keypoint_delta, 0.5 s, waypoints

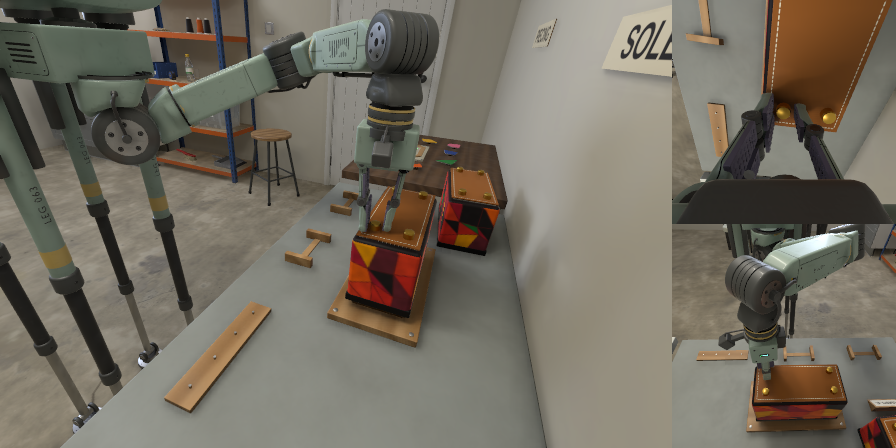R 80 240 451, 0 100 0, 97 0 -23, 24. Base. Camera 1209, 3 49 87, 100 -6 0

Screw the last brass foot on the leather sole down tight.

R500500501517500452482500544 B500500500
